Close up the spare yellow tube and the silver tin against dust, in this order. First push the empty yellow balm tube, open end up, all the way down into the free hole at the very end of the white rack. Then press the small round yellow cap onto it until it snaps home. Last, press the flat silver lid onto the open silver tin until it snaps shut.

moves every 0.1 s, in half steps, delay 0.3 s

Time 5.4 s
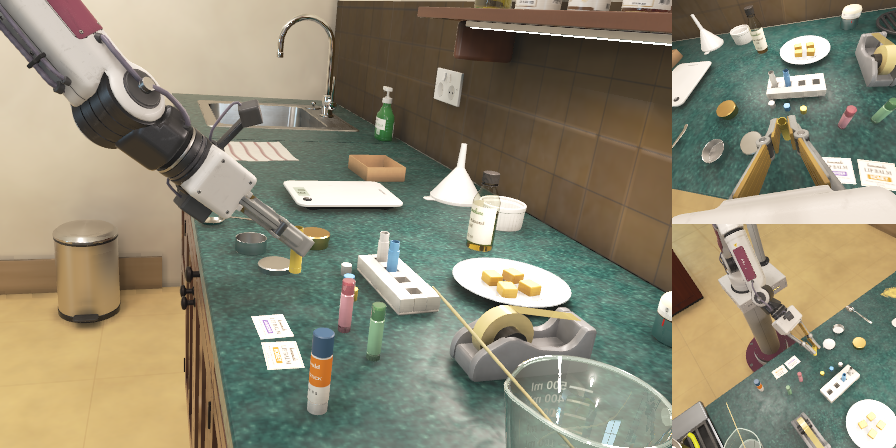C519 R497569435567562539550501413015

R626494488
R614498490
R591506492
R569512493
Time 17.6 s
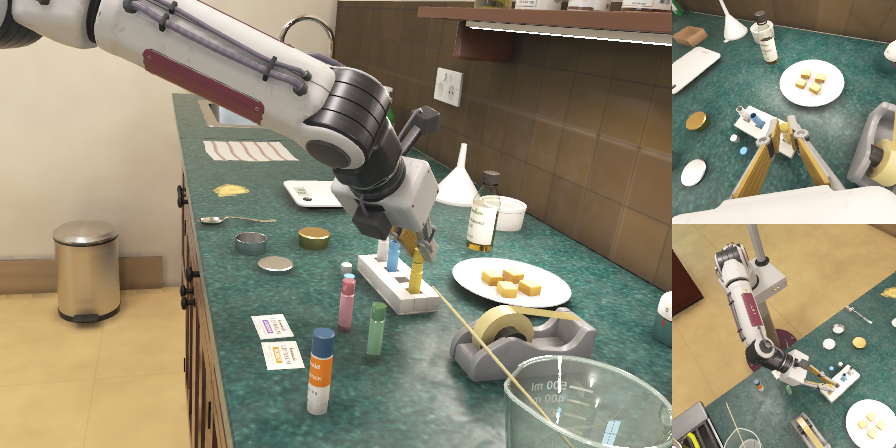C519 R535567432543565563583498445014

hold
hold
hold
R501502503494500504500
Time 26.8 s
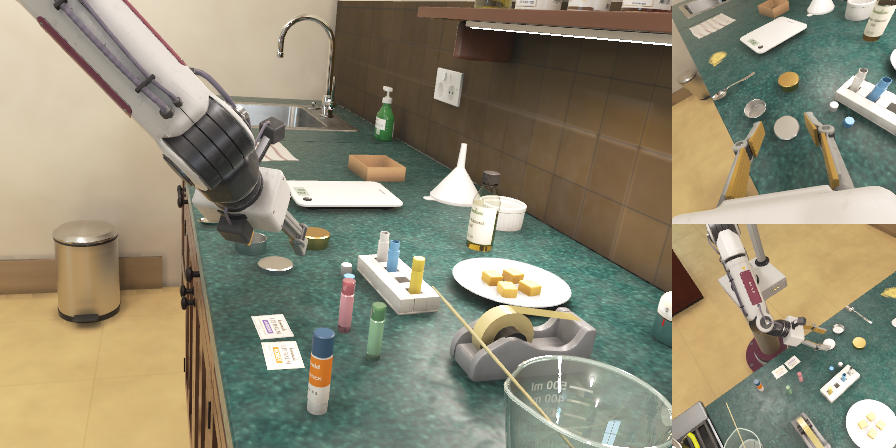C519 R486576450519563575597500475070

R503524512
R505536518
R505540522
R505536518
R503526512
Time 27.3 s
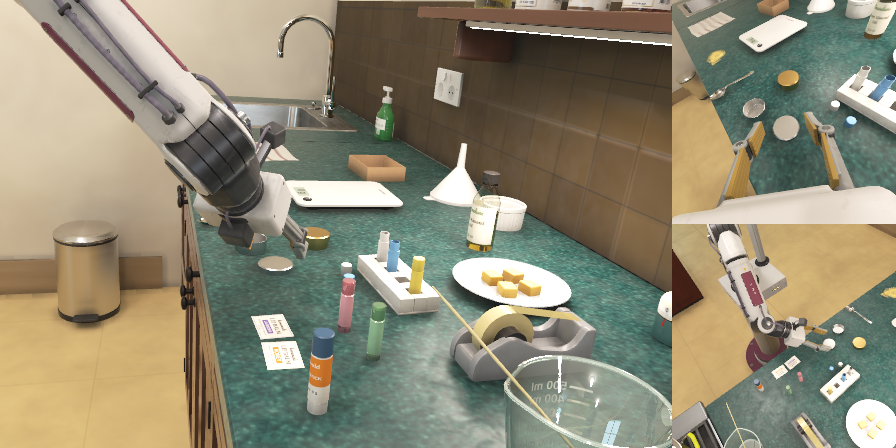C519 R486578451519563575597500475070

hold
R501506503
hold
hold
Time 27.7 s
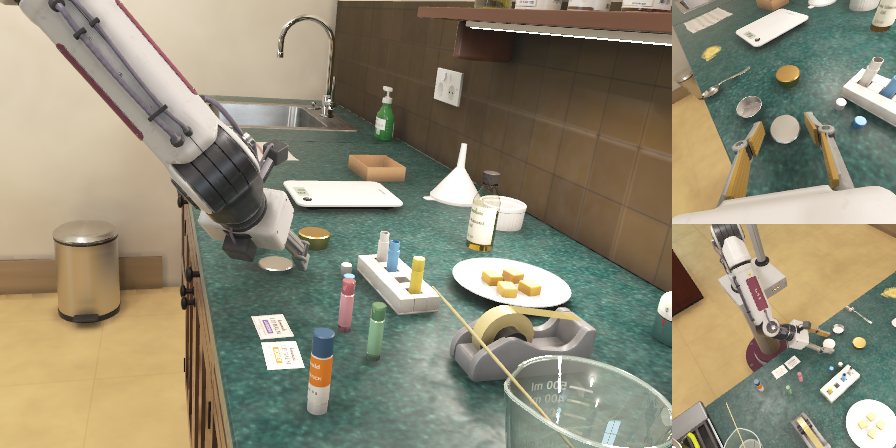C519 R487583453519563575597500475070

hold
R500500500500500500460
R500500500500500500460
R500500500500500500460
hold
R500500500500500500460
R500500500500500500490
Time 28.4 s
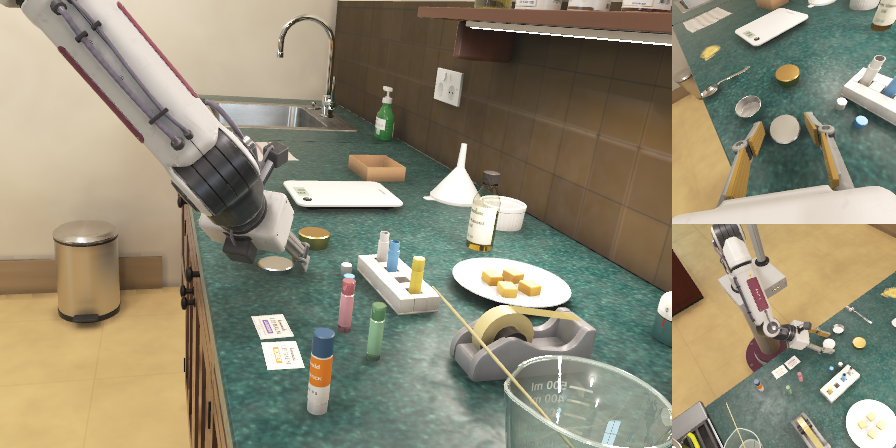C519 R487584453519563575597500475070

R500500500500500500490
R500500500500500500490
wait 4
R498476504498502499500
R494452513496506500500
R479438537490516502500
R464444561485524504500
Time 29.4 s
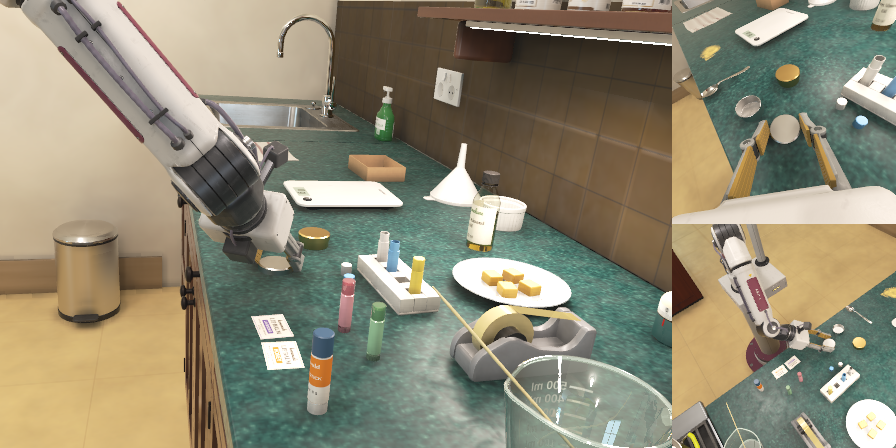C519 R487584453519563575597500475053

R452464577482530505500
R451484581484530506500
R458502569487524505500
R468514552491518505500
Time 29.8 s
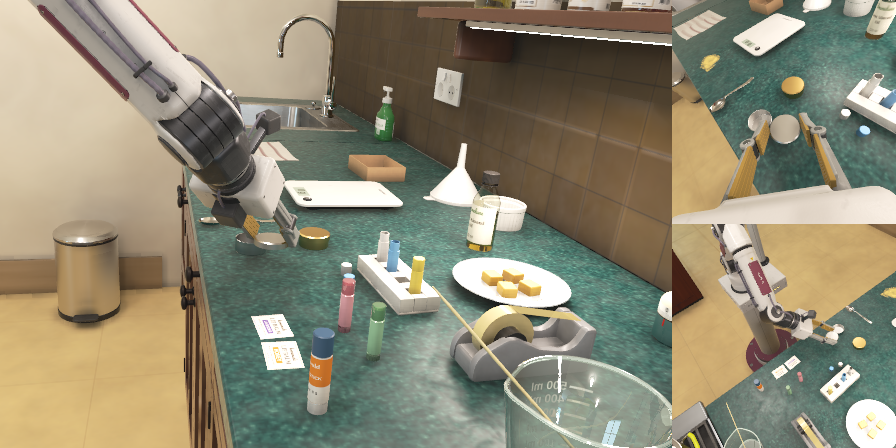C519 R483575460525568570594500467053

R480514530
hold
R496506505
hold
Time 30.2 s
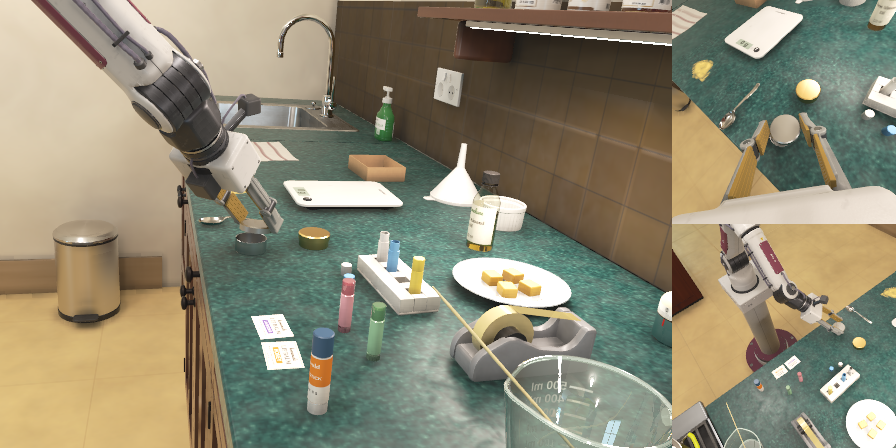C519 R477575470532573561589500454053

hold
hold
hold
hold
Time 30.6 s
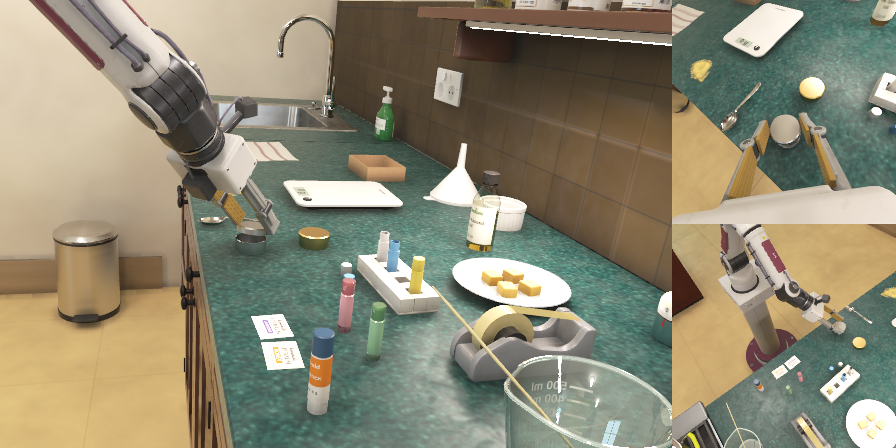C519 R476576472532573560588500453053

hold
R500506500
R500512500
R500514500
R499510497
hold
R498502495
R496502494
